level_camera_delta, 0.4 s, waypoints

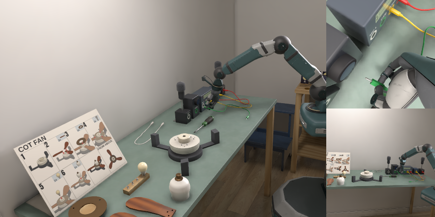R 203 685 1658, -58 71 -40, 40 67 62, 0, tips 18 35 106, 19 55 108, 7 45 62. Base. Camera 746, -4 37 93, 100 10 0

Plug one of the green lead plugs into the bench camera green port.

R486531507499505500499t501506497i501493496m500499500
